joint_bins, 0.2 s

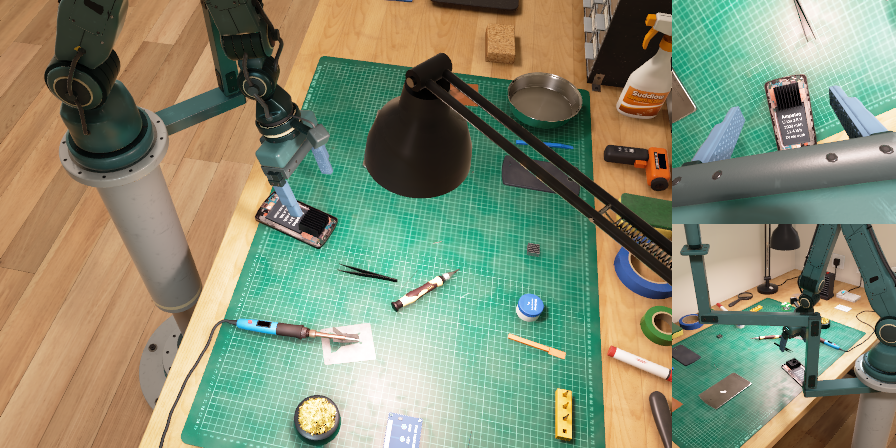R joints -52 26 145 8 -9 23, 233 242 118, 29 17 -94, 49 -87 0, 94. Camera 814 -69 892, -51 32 -80, 54 84 -1

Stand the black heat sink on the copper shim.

128 123 127 128 134 127 255
